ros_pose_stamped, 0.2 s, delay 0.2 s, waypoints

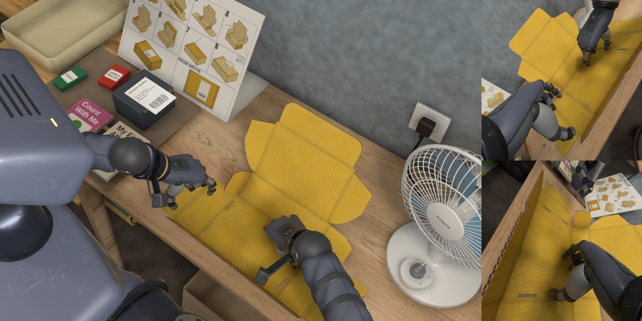R 471 -102 16, 17 -5 -98, 33 94 1, 47, tips 12 4 123, 15 90 124, 6 44 75, -10 40 66, -21 39 60. L 409 107 94, 1 0 -100, -90 43 -1, 47, tips 16 -4 124, 15 -90 124, 6 -43 75, -10 -40 66, -22 -39 60. Base. Camera -30 -393 1116, 46 38 -80, 64 -77 1
right_pose: {position: {x: 0.4711, y: -0.1022, z: 0.0159}, orientation: {x: 0.168, y: 0.982, z: -0.012, w: 0.086}}
right_gripper: {position: 0.0474}
right_thumb: {thumb_x: 0.0117, thumb_y: 0.0043, thumb_z: 0.1233}
right_index: {index_x: 0.0148, index_y: 0.0898, index_z: 0.1242}
right_middle: {middle_x: 0.0061, middle_y: 0.0436, middle_z: 0.0747}
right_ring: {ring_x: -0.0097, ring_y: 0.0398, ring_z: 0.0663}
right_little: {little_x: -0.0209, little_y: 0.0388, little_z: 0.0599}
left_pose: {position: {x: 0.4095, y: 0.1074, z: 0.0942}, orientation: {x: -0.536, y: 0.844, z: -0.004, w: 0.002}}
left_gripper: {position: 0.0473}
left_thumb: {thumb_x: 0.0155, thumb_y: -0.0043, thumb_z: 0.1236}
left_index: {index_x: 0.0154, index_y: -0.0897, index_z: 0.1240}
left_middle: {middle_x: 0.0061, middle_y: -0.0435, middle_z: 0.0745}
left_ring: {ring_x: -0.0096, ring_y: -0.0401, ring_z: 0.0660}
left_little: {little_x: -0.0215, little_y: -0.0389, little_z: 0.0596}
base: {forward: 0.0000, left: 0.0000, turn_left: 0.000}

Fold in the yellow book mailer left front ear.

right_pose: {position: {x: 0.4692, y: -0.1061, z: -0.0008}, orientation: {x: 0.163, y: 0.983, z: -0.019, w: 0.080}}
right_gripper: {position: 0.0334}
right_thumb: {thumb_x: 0.0130, thumb_y: 0.0154, thumb_z: 0.1233}
right_index: {index_x: 0.0171, index_y: 0.0774, index_z: 0.1245}
right_middle: {middle_x: 0.0065, middle_y: 0.0430, middle_z: 0.0744}
right_ring: {ring_x: -0.0098, ring_y: 0.0399, ring_z: 0.0656}
right_little: {little_x: -0.0212, little_y: 0.0389, little_z: 0.0602}
left_pose: {position: {x: 0.3817, y: 0.1183, z: 0.0685}, orientation: {x: -0.538, y: 0.843, z: 0.004, w: -0.008}}
left_gripper: {position: 0.0474}
left_thumb: {thumb_x: 0.0154, thumb_y: -0.0050, thumb_z: 0.1227}
left_index: {index_x: 0.0154, index_y: -0.0899, index_z: 0.1240}
left_middle: {middle_x: 0.0059, middle_y: -0.0435, middle_z: 0.0749}
left_little: {little_x: -0.0211, little_y: -0.0388, little_z: 0.0600}
base: {forward: 0.0000, left: 0.0000, turn_left: -0.001}
